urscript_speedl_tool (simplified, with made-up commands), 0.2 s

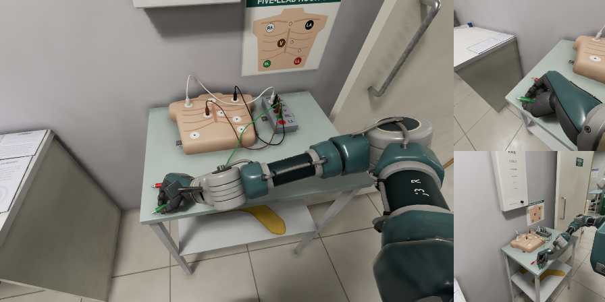R -166 513 244, -55 79 -29, -47 0 88, 0, tips 16 35 124, 17 57 125, 6 43 69, -10 41 61, -21 40 55. Base. Head -10 50. Camera 528, 0 77 64, 100 0 0

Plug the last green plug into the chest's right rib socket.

speedl(in_tool([0.054, -0.001, -0.073, 0.00, 0.00, 0.00]), a=5)
rq_move(255)
set_thumb([0.001, -0.017, 0.006])
set_index([-0.007, 0.021, 0.011])
set_middle([0.000, 0.001, -0.013])
set_ring([0.000, 0.000, -0.008])
set_little([-0.004, 0.003, -0.006])
set_base([0.000, 0.000, 0.00])
set_head([0.00, 0.00])
